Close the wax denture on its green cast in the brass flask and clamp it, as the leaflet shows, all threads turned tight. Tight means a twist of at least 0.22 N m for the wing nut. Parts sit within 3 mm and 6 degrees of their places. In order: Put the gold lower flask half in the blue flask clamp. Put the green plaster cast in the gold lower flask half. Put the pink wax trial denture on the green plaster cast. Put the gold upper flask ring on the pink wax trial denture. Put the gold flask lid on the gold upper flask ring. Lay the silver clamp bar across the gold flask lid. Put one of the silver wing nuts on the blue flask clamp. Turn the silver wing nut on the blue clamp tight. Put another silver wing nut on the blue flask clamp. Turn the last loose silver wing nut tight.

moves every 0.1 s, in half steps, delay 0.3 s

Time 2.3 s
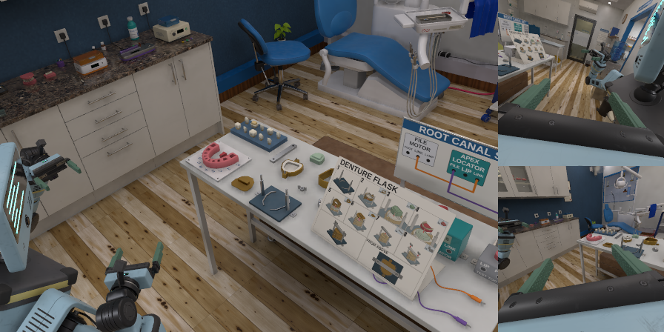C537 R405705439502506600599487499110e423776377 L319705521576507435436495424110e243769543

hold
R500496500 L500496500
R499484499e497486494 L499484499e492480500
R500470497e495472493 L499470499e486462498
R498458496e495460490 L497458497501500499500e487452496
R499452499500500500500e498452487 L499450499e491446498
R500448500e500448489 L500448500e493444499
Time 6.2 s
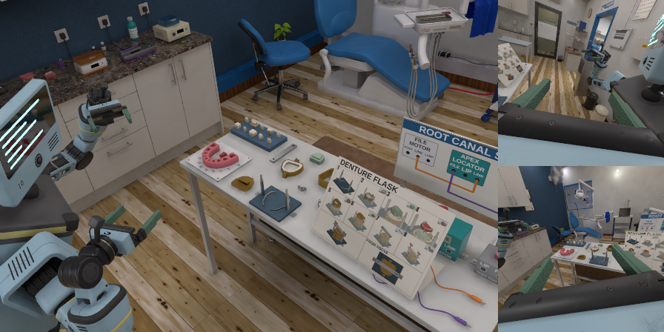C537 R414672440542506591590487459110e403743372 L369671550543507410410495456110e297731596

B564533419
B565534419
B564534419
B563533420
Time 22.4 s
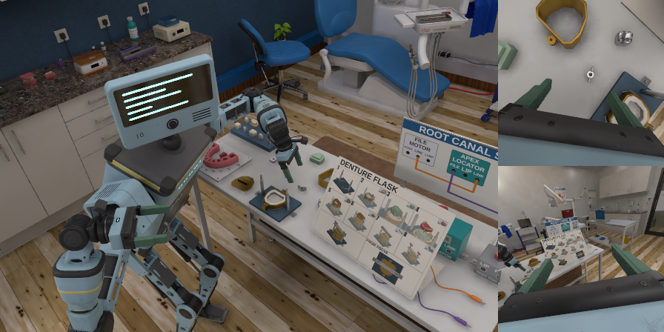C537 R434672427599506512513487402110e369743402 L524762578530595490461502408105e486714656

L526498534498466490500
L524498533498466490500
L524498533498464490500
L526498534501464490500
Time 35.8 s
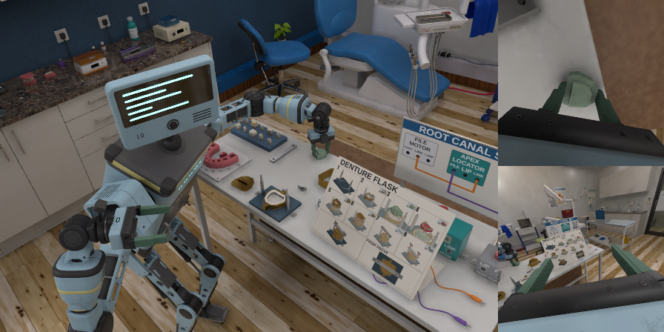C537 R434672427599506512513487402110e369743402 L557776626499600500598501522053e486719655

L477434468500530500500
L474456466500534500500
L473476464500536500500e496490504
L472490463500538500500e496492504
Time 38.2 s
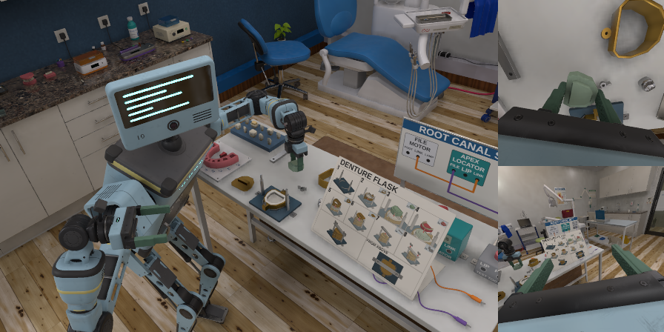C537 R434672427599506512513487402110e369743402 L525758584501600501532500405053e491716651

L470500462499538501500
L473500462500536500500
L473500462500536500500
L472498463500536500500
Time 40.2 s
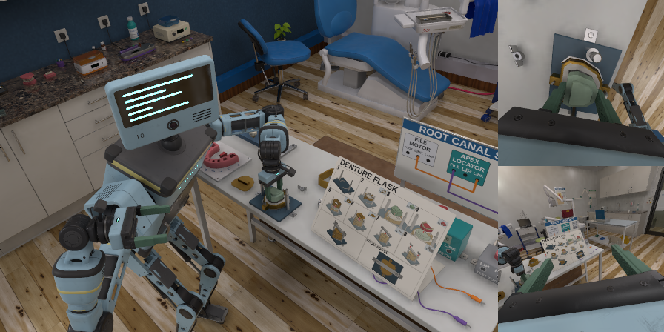C537 R434672427599506512513487402110e369743402 L500766550500600499427499431053e505723627

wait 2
L500502500
L500506500500502500500
L500508503503504500500
L500510503
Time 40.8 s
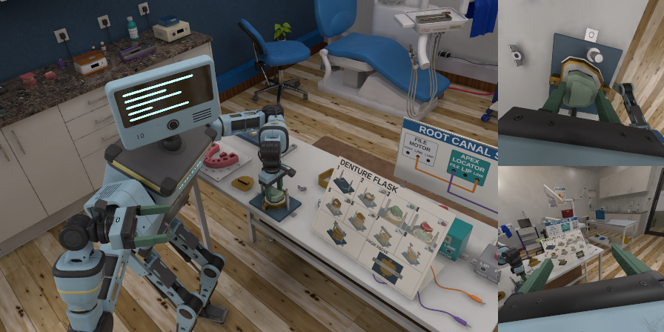C537 R434672427599506512513487402110e369743402 L500766551500600499428499431053e505723627

L500510500
L500510500
L500510500
L500510500
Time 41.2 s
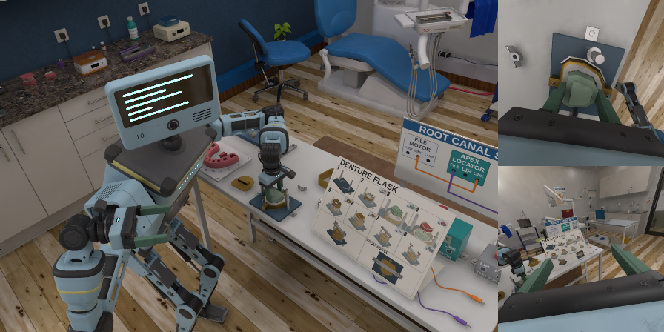C537 R434672427599506512513487402110e369743402 L500768551500600500426500432053e505724627

L500510500
L500512500
L500500500
hold
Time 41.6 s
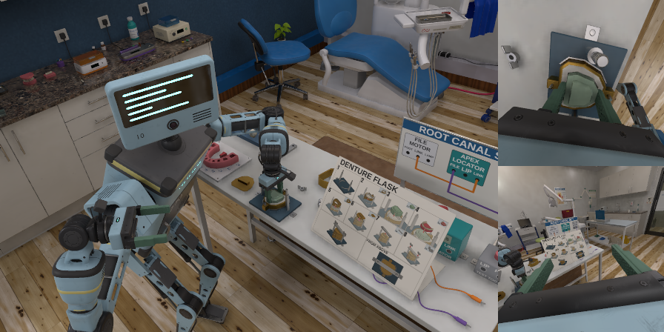C537 R434672427599506512513487402110e369743402 L500770551500600500426500432053e505725627

hold
hold
hold
hold
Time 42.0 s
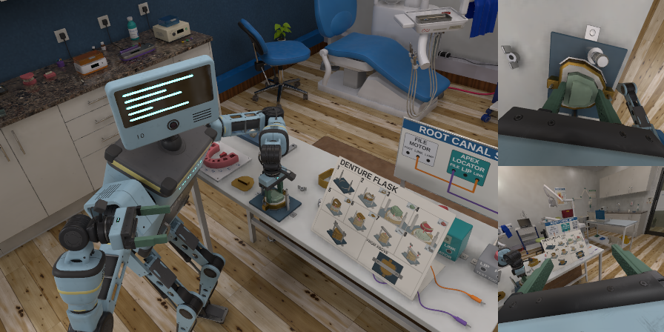C537 R434672427599506512513487402110e369743402 L500770551500600500426500432053e505725627

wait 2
L499502499499500499500
L499504499
L499506499
L499508499
L499510499
L499512499
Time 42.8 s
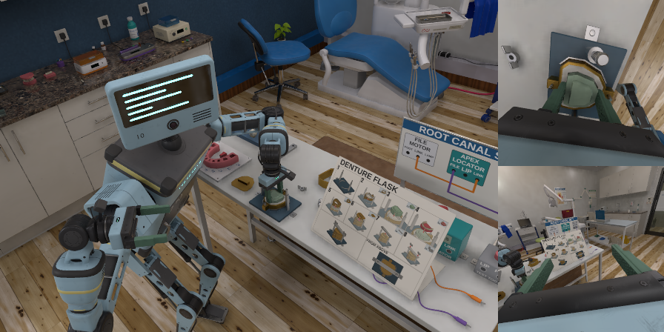C537 R434672427599506512513487402110e369743402 L500770551501600499426500432053e505725627

L500514500
L500500500500500500500
hold
hold
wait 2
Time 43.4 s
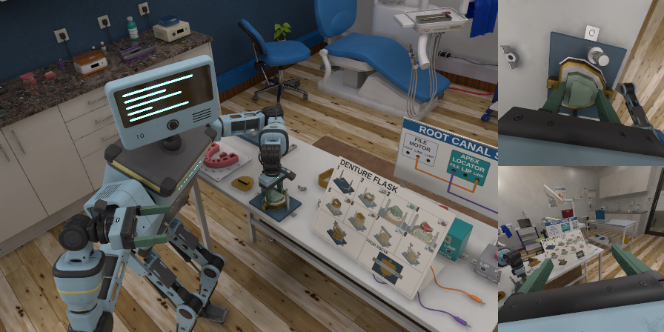C537 R434672427599506512513487402110e369743402 L500770551500600499426499432053e505725627

hold
L500500500500500500510
L499500499500500500507
hold
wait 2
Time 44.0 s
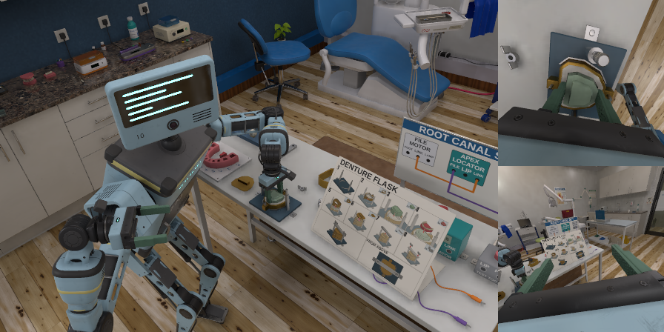C537 R434672427599506512513487402110e369743402 L500770551500600499426499432057e505725627

hold
L506466503500500500511
L516432504499502499500
L544426505494502495500
L571442508490504491500
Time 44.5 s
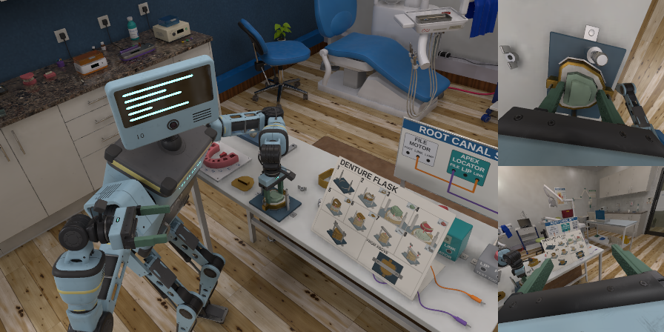C537 R434672427599506512513487402110e369743402 L499770551500600499426499432060e505725627

L590460512485504489500
L600476513484504488500
L605488512484506488500
L605494512484506488500
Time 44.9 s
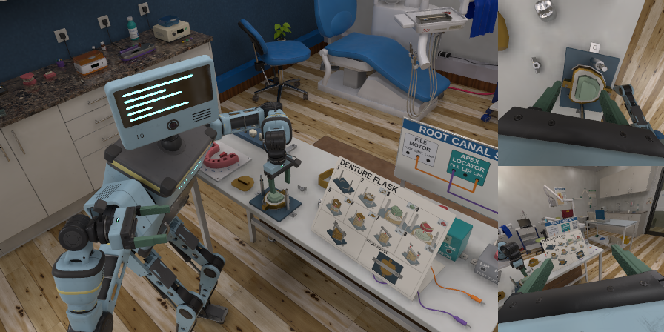C537 R434672427599506512513487402110e369743402 L509756552504600495425499434071e505719629

L605498512485506486500e492500514
L605498512484506485500e493496513
L605498512484504485500e496500507
L605500512482504487500e501510496
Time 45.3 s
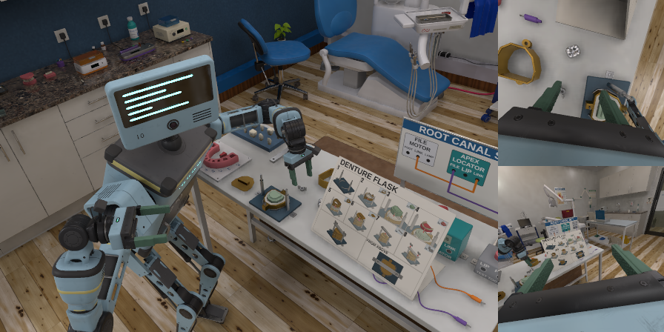C537 R434672427599506512513487402110e369743402 L531752554512598482422498437071e502719635

L604500511482506487500e505512488
L602500513484506485500e508508486
L604500511484504485500
L602500510482504487500
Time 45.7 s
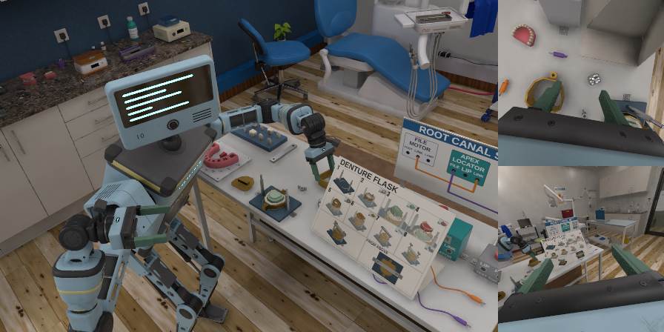C537 R434672427599506512513487402110e369743402 L554752557520593470420498440071e502719635

L604506511484506488500
L601512511485506486500
L592522509485504486500
L581534506487504488500
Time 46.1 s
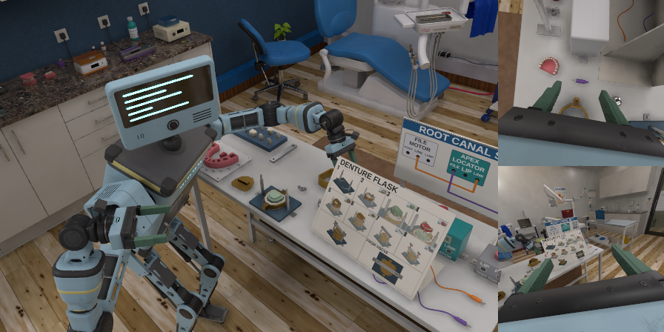C537 R434672427599506512513487402110e369743402 L577751560527586458417498444071e504721630

L554546503491502492500
L527548500496500496500
L508534500
L501514499
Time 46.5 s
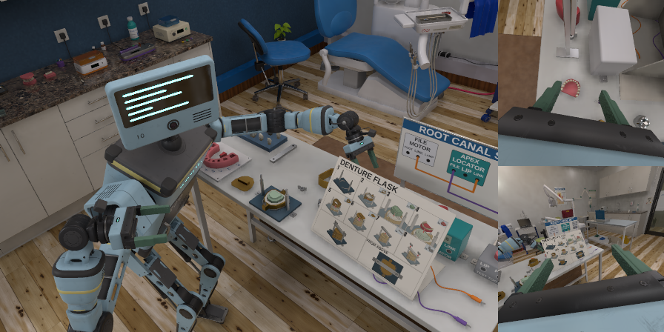C537 R434672427599506512513487402110e369743402 L597756562532579447415500447071e508723618

hold
L500502500
hold
hold
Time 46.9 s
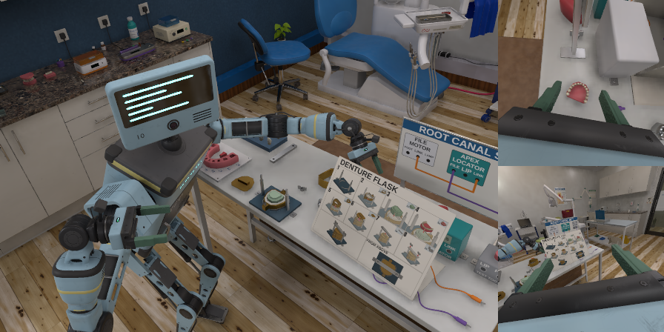C537 R434672427599506512513487402110e369743402 L601763562534577446415500447071e509725614

hold
L503522497
L504544496
L503552497499498499500
L501546499
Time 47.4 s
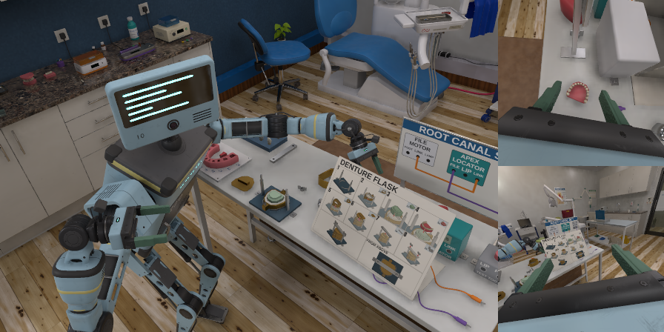C537 R434672427599506512513487402110e369743402 L601763562534577446415500447071e509725615

L500536500
L500526500
L500514500
hold
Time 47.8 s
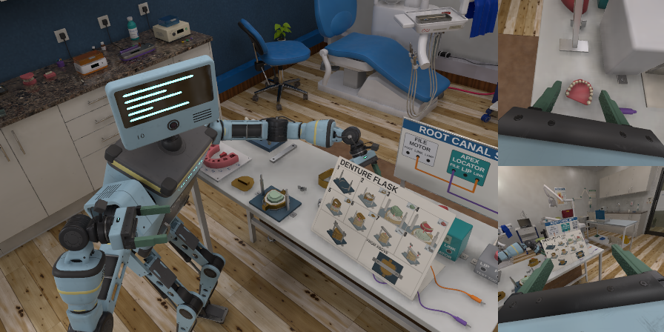C537 R434672427599506512513487402110e369743402 L602773562535576446415500447071e508730613

hold
L500500500501500501460
L500500500500500500460
L500500500500500500460
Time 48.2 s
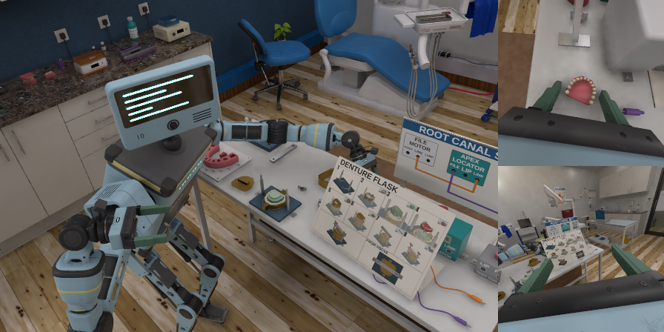C537 R434672427599506512513487402110e369743402 L602776562535576445415500447071e508731612

L501502501500500500460
L500502500500500500490
L500502500500500500490
L500502500500500500490
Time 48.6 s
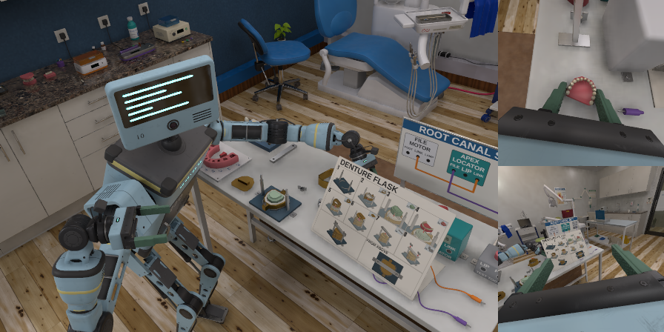C537 R434672427599506512513487402110e369743402 L602776562535576446415500447053e508731612

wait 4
L496466499500502500500
L486432498500506500500
L459420495500514500500
L427436490499524501500
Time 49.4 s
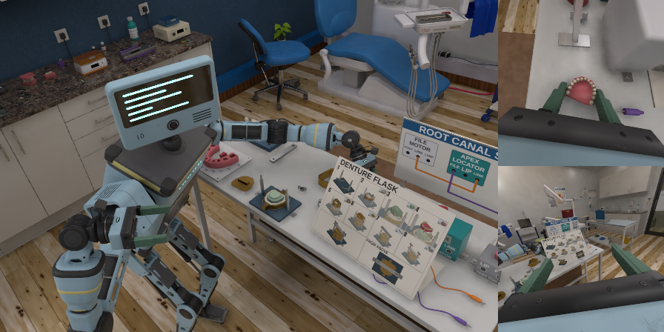C537 R434672427599506512513487402110e369743402 L601776562534577446415500447053e508731612

L407456488499532501500
L396472486499536501500
L392486485499536501500
L390494486499538501500
